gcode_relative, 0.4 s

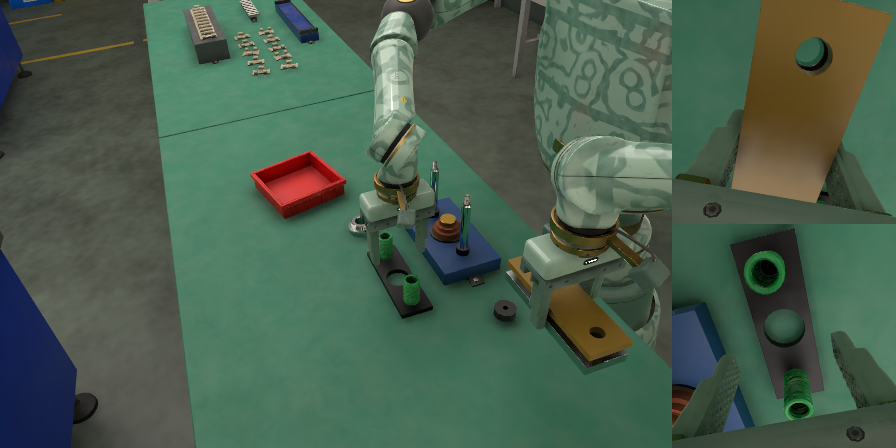R 498 39 74, 0 0 -100, 100 -3 0, 72. L 393 311 153, -1 0 -100, 100 -3 -1, 56. Base. Camera 774 669 687, -21 -75 -62, -94 33 -8

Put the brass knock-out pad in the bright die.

T1 G91 G1 X-32.5 Y-21.3 Z32.7 A0.1 B-0.1 C0.0 S71.7
T2 G91 G1 X0.0 Y0.0 Z0.0 A0.0 B0.0 C0.0 S45.5
